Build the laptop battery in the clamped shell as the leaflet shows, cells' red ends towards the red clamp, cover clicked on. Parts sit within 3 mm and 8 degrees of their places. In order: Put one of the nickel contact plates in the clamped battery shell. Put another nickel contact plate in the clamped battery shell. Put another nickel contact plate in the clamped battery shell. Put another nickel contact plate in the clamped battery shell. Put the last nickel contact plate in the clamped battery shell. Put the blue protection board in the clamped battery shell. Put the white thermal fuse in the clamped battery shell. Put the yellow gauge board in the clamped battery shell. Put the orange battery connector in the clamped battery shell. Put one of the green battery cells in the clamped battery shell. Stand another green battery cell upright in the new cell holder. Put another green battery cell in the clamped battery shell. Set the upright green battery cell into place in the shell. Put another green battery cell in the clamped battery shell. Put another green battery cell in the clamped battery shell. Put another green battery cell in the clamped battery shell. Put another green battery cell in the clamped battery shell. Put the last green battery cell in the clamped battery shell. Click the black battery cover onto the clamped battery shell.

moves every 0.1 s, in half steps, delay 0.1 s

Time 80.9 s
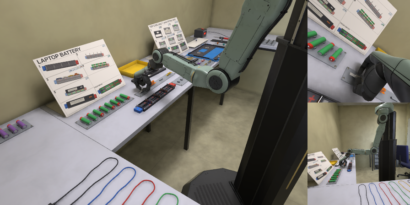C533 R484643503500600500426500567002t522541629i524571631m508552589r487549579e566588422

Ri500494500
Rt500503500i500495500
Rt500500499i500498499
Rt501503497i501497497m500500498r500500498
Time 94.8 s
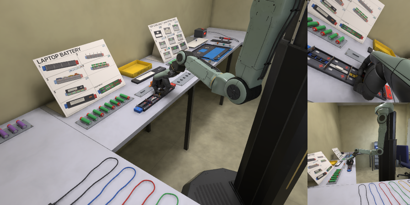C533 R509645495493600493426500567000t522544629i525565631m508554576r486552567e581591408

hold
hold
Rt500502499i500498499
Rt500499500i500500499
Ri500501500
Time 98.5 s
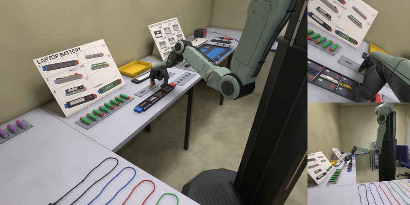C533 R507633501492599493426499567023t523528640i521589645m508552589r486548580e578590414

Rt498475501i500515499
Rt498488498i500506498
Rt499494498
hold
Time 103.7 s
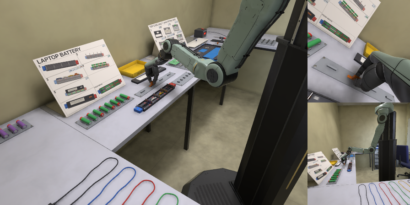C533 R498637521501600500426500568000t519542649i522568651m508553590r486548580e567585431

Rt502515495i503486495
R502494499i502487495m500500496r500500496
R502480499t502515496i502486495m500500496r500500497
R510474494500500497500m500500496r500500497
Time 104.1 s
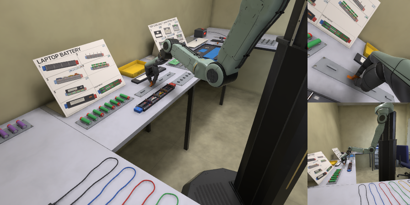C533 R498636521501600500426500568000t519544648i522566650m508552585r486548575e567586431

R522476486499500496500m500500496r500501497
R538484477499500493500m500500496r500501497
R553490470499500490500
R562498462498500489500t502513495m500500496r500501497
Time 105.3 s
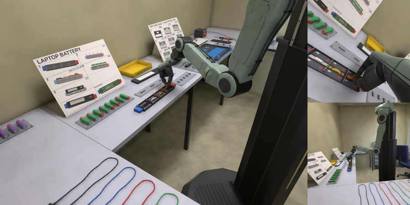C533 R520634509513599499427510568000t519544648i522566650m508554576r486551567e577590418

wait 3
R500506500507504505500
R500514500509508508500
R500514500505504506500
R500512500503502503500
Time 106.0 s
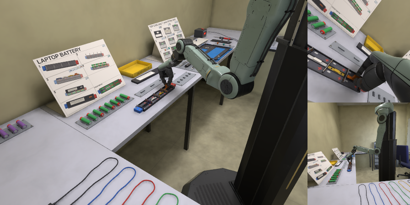C533 R519635509511599502428507569000t519544648i522566650m508554576r486551567e578590415

R500508500
R499504498
R499504498
R499506498
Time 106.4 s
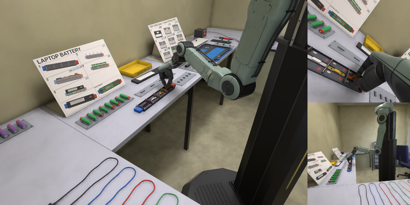C533 R519637509509600503430504571000t519544648i522566650m508554576r486551567e578590414

R500504500
R501502502
R503502500501498507500
R504504499502498514500
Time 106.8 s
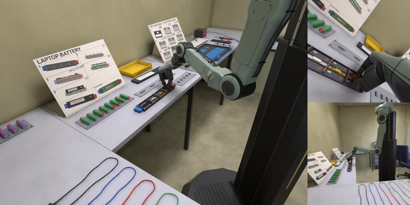C533 R519639509509600503429504571000t519544648i522566650m508554576r486551567e578590414

R507504499502500517500
R507504499500500516500
hold
R500500500500500503500
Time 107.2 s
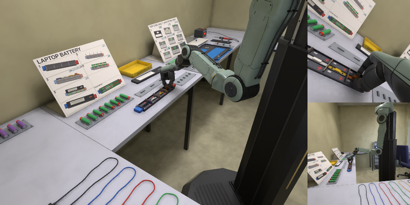C533 R520639509497600504429495570000t519544648i522566650m508554576r486551567e581591411

R500500500
hold
Rt502510497i502489496
Rt501503499i501496499
Rt500499500i500501500
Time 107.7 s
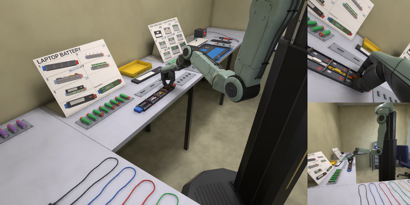C533 R520639509496600504429494570000t519544648i522566650m508554576r486551567e581591411

hold
hold
Rt500499500i500501500
Rt500497500i499503500
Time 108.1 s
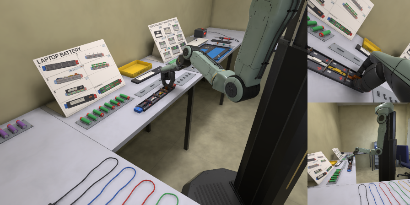C533 R520639509496600504429495570000t519542648i522568650m508554576r486551567e581591411

Rt500494500i499508499m500499503r500499503
Ri499507499m500499504r500498507
Rt500498500i499504500m500499509r500498509
R500498500m500500506r500499507
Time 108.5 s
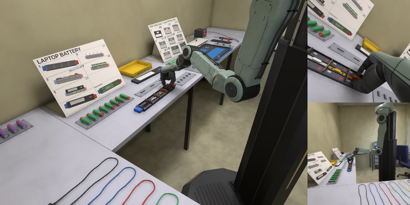C533 R520639509496600504429495570008t519537648i521574649m508553579r486550571e581591411

R500484500m500501505r500499505
R496472498500502500500m500500503r500500503
R481472490500512500500m500500503
R463478482499522498500
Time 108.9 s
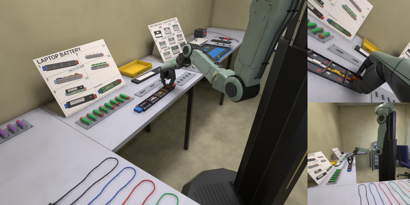C533 R520636509496600504429494571008t519537648i521576650m508553586r487548579e581591411

R452488475499532498500m500500502
R448494474500538500500
R445498473500540500500m500499502
R445498473499540498500
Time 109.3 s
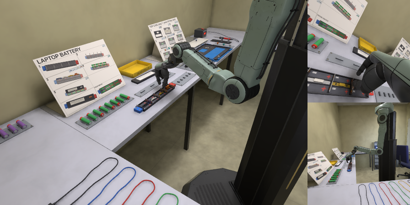C533 R512633505497600504444495583008t519537648i521576650m508553588r486549579e580591409

R446498475499542498500
R448498476498544501500
R446500475498546501500
R441500472498552501500
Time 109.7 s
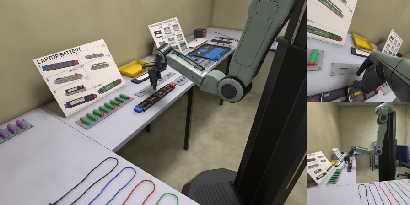C533 R498633498499600504478496598008t519537648i521575650m508552590r486549579e574590411

R437500470497556500500
R433500468497558500500
R427500465497560500500
R426500464497558500500
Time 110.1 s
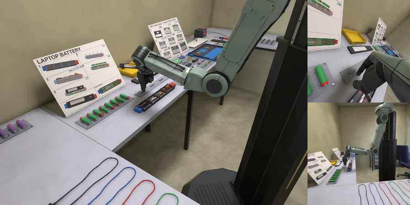C533 R485633491500600503521497598008t519537648i521575650m508552590r486549579e557586417

R430502465497550500500
R437504470497542500500
R455506478497530500500
R473508487497516500500
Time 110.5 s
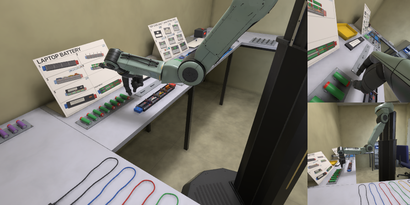C533 R469634483501600502557498582008t519537648i521575650m508552590r486549579e534576422

R489510494
R497506500498502501500
R500504500
hold
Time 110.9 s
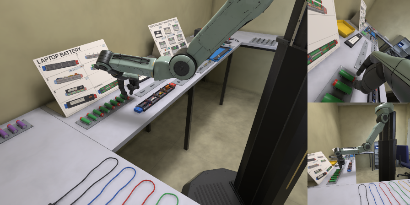C533 R466635481501600501563498577008t519537648i521575650m508552590r486549579e529572423

R500500500
hold
hold
R500510500t500499500i500501500
R500522500
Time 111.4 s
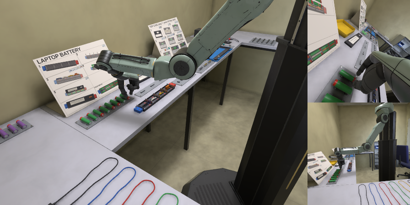C533 R466636482501600501563499577008t519537648i521575650m508552590r486549579e529572423

R500522500
R498518501
R500512500
R500506500
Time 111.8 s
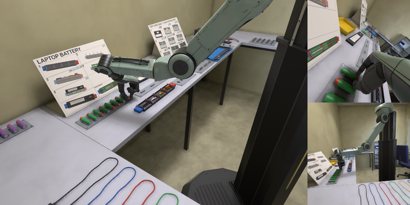C533 R466641482501600501563499577008t519537648i521576650m508552590r486549579e528571423

R499504498
hold
Rt501499501
hold
Rt500499501i500499500
Rt500503500i500495500
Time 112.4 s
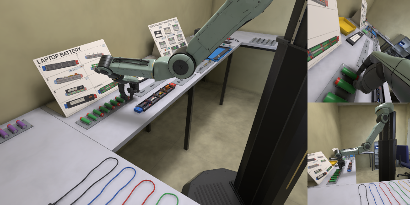C533 R465641482501600501563499577007t519538648i521576650m508552590r486549579e528571423

Rt500504500
Rt500504500i500495500
Rt501502499i501497499
Rt501507498i501492497m500500497r500500498
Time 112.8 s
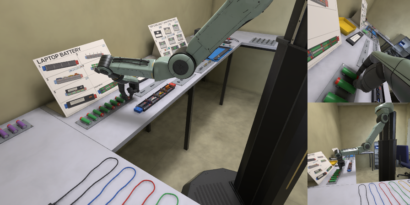C533 R465641482501600501563499577005t519539649i521574651m508552590r486549579e528571423

Rt501512496i502487495m500499496r500500496
Rt501514496i502486496
R500500500i502488496m500500496r500500497
R501488502m500500496r500500497
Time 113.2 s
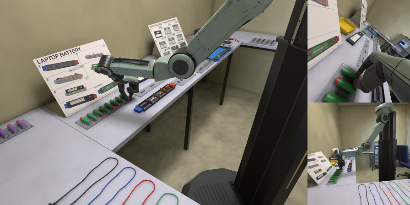C533 R465641481501600501563499577003t519540648i521572650m508551586r486549576e528571423

R503472503500498500500m500500496r500500497
R512464508498488501500t502513496m500500496r500501497
R527464516496478501500m500500496r500501497
R547474530492466499500
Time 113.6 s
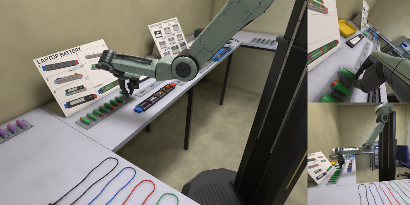C533 R466636482500600500560499580003t519540648i521572650m508552581r486549572e531573423

R562484541492456499500m500501497r500501497
R568492545490448498500
R565496544492444497500
R564500543492444497500m500501498r500501499
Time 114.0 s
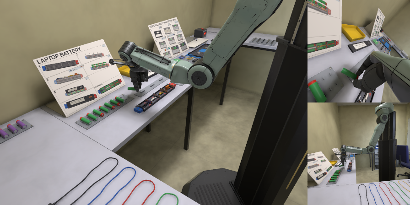C533 R481631492503600493526506596003t519540648i521572650m508553577r486551569e547582422

R561500540492446494500
R557500538492446494500
R555500539492446494500
R557500538493448492500
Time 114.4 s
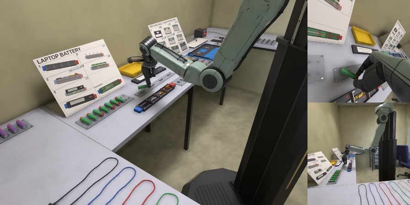C533 R493631500510599489489512599004t519540648i521572650m508554576r486551568e559586423

R557500538495448491500
R560502538495448491500
R562502538495448491500
R562502538498452491500
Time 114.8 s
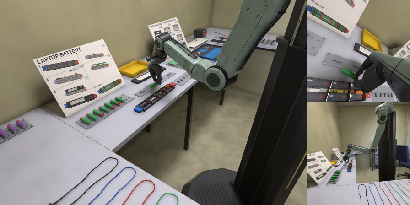C533 R506631509521597490452519586004t519540648i521572650m508554576r486551568e565587425

R560504538499460493500
R543508529500472494500
R527510516500484497500
R514510507500494497500
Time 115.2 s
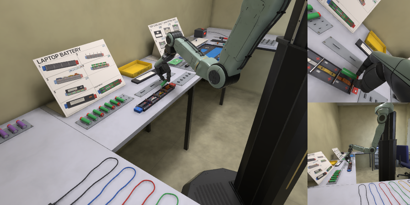C533 R518632517528596497429523567004t519540648i521572650m508554576r486551568e569586429

R504508502
R499504498500500500500
hold
R500500500
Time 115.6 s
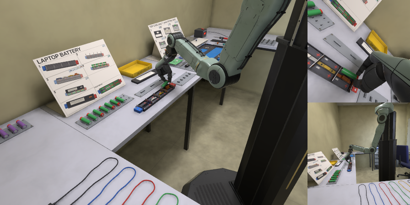C533 R520634518529596498427524565004t519540648i521572650m508554576r486551568e569586429

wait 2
R500504500498504501500
R502510499497506503500
R502512499498504501500
R500512500
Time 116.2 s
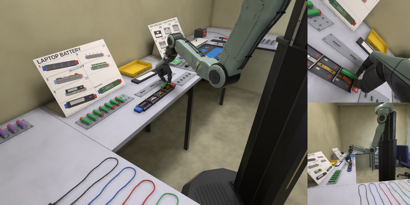C533 R520635518528596496429524566004t519540648i521572650m508554576r486551568e570586429

R500510500
R499506498
R499504498
hold
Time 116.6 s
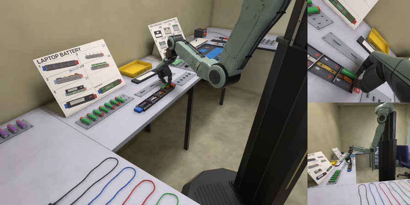C533 R520638518528596496429524567004t519540648i521572650m508554576r486551568e570586429

R502502499
hold
R500500500
hold
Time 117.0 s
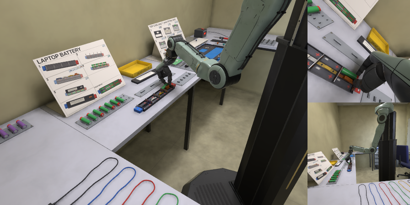C533 R520638518528596496429524567004t519540648i521572650m508554576r486551568e570586429

hold
hold
Rt502512497i501490497
Rt501505499i501496499
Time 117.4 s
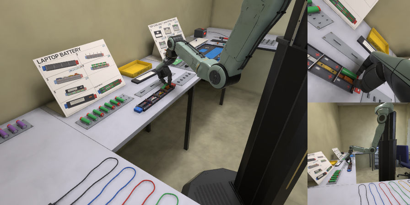C533 R520638518528596496429524567004t519540648i521572650m508554576r486551568e570586429

R500498500t500499500i500501500
R500488500
R499476498t500499500
R484476490500492500500
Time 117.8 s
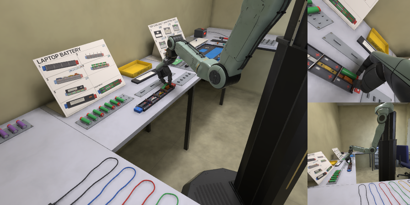C533 R520637518528596496429524567006t519538649i521574650m508554576r486551568e570586429

R463482482500482503500t500499500i500501500m500500502r500499504
R436488468502466506500m500499509r500499506
R411494455502450509500i499502500m500500507r500499506
R401498450501438510500m500500504r500499506
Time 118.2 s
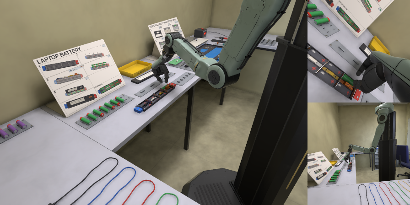C533 R512633514526597501420521555007t519538648i521574650m508553579r486550571e568586429

R401500450499430511500m500498505r500498505
R403500452498426513500r500499504
R406500452496426514500t500499500m499499504
R405498455495428512500m499501502
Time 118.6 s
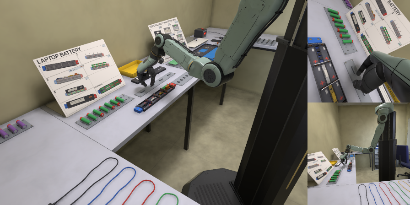C533 R490633503516598512401515508006t519538648i521575650m509551587r487549578e562584431

R407500456492428512500r500500501
R412500460492434512500m500501502
R420498463492444509500
R426498466492450507500
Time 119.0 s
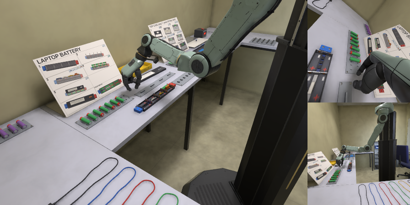C533 R469633493501599512411506455008t519537648i521575650m508552589r486549580e550577440

R430500468494458505500
R435502471494464505500
R451506477495474504500
R468508485497484503500
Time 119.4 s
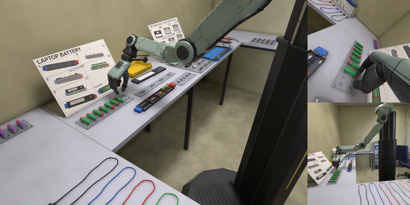C533 R454633486494600508429501430008t519537648i521575650m508552590r486549580e535565448

R483508493498492501500
R495506497
hold
R500502500
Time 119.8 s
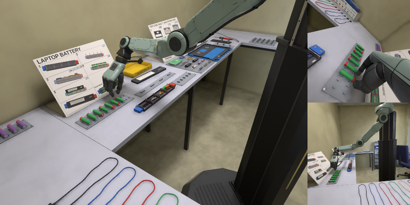C533 R448635483493600505437499422008t519537648i521575650m508552590r486549580e530559451

hold
hold
hold
R500512500500502500500t501499500i500501500
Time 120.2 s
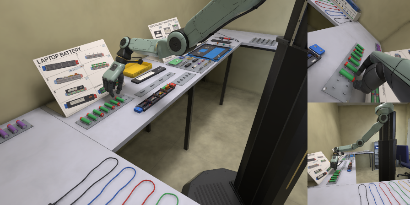C533 R448635483492600505437499422008t519537648i521575650m508552590r486549580e530559451

R500522500500506500500
R500522500
R500518500
R500512500
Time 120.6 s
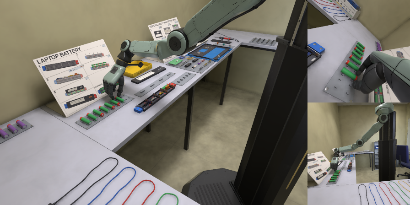C533 R448640483493600505435499424009t520536648i521576650m508552590r486549580e529559451

R500508500500500500500
hold
hold
Rt500502500i500498500
Rt500507498i501494498m500500497r500500497
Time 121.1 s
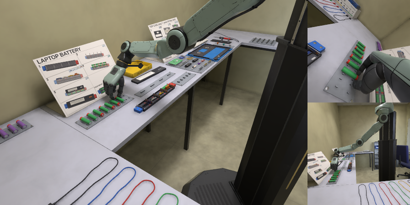C533 R448641483493600505435499424009t520536648i521576650m508552590r486549580e529558452

Rt501513497i502489497m500499496r500500496
Rt501513497i502489497m500500496
R499500498m500500496r500500497
R500486500i501490497m500500496r500500497
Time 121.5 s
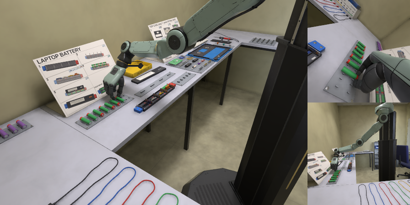C533 R448641483493600505435499424003t520540648i522572649m508552586r487549576e529558452

R503470500498502501500t501509498i501491498m500500496r500500497
R517464507500508503500t501505499i500495499m500500496r500501497
R532468509500516503500t501504499i500496499m500500496r500501497
R546476513498522504500t501507498i501494498m500500496r500501497
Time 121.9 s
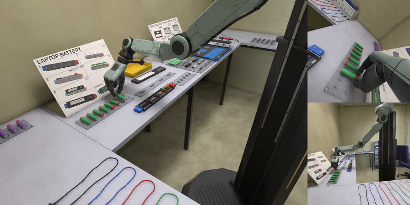C533 R450635484492600505432498427003t520540648i521572650m508552580r486549572e533562450

R558486518498528504500t500507498i501494498m500501497r500501497
R567494522498532504500t500507498i501494498
R560498520498528504500t499495502i499506502m500500512r500498510
R530500511500514503500t499497503i499505503
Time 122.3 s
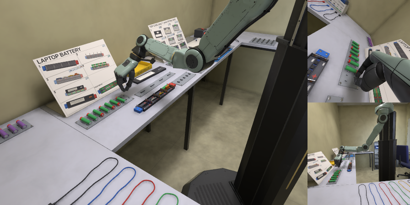C533 R463632488489599506418495444000t520548646i523565647m508553577r486550569e547574443

R507500502500504500500
Rt500503501i500498501
Rt500506500i500496500r500500501
Ri500495500
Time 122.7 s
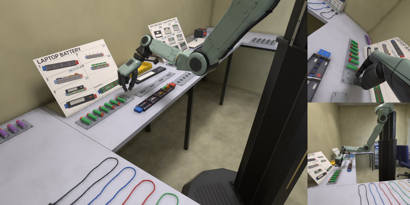C533 R465632489489599506415494447000t519546649i522569650m508553589r486548579e551577441

Ri501495500
Ri501496500
R492500497500498500500t500500499i500498500
R482502492500492500500t500495500i499503500
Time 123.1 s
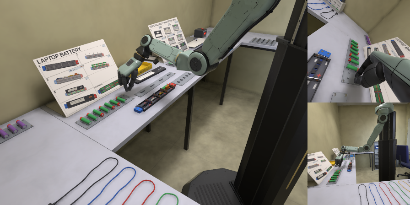C533 R465631489489599506416494447000t519549649i522565651m508553589r487548580e551577441

R466502485500482497500t500490500i498512501
R448502479500470494500t500490500i499510499
R442504479502466493500
R449506481502472496500
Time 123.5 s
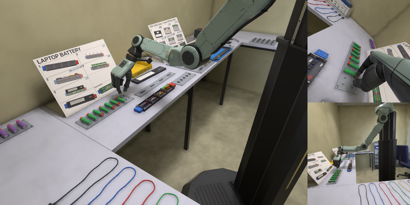C533 R456632485491599505426497433005t519539649i521574651m508553589r487548580e543571445

R466508485500480497500
R484510490502488499500
R493508495
R496506498
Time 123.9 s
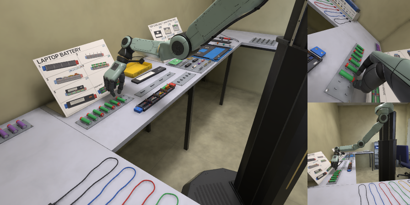C533 R449635482493600505436499423007t519538649i521575650m508553589r487548580e532562449

R498504501
hold
hold
hold
hold
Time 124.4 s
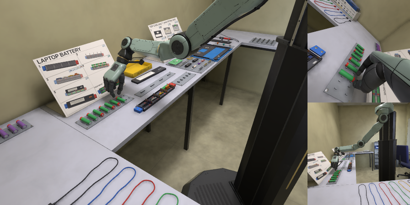C533 R449635482492600505435499424007t519538649i521575650m508553589r487548580e532562449

R500512500499498498500t500499500i500501500
R500522500
R500522500
R502518499
